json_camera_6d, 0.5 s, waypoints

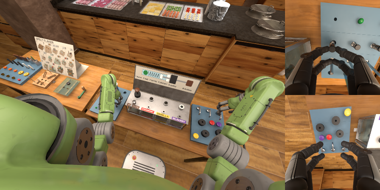R 495 106 646, 0 54 84, -95 -27 18, 46, tips 18 -31 147, 18 31 146, -18 31 146, -18 -31 146. L -206 49 868, 0 54 84, -95 -27 17, 12, tips 18 13 146, 18 -15 147, -18 -6 143, -18 6 143. Base. Camera 836, 0 -55 -84
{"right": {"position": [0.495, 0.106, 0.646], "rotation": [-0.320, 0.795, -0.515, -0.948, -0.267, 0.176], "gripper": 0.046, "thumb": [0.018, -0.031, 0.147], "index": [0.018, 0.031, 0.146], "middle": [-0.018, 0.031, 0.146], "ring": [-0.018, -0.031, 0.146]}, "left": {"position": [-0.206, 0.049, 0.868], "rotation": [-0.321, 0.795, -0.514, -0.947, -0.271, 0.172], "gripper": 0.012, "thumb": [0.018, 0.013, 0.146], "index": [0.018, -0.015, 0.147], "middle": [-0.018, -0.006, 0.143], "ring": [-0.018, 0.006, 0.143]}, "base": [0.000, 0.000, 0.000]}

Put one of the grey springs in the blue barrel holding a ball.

{"right": {"position": [0.495, 0.107, 0.646], "rotation": [-0.320, 0.795, -0.515, -0.948, -0.267, 0.176], "gripper": 0.046, "thumb": [0.018, -0.031, 0.147], "index": [0.018, 0.031, 0.147], "middle": [-0.018, 0.031, 0.147], "ring": [-0.018, -0.031, 0.147]}, "left": {"position": [-0.094, -0.027, 0.731], "rotation": [-0.321, 0.794, -0.516, -0.947, -0.271, 0.172], "gripper": 0.000, "thumb": [0.018, 0.002, 0.142], "index": [0.018, 0.002, 0.140], "middle": [-0.018, 0.000, 0.140], "ring": [-0.018, -0.001, 0.140]}, "base": [0.000, 0.000, 0.000]}
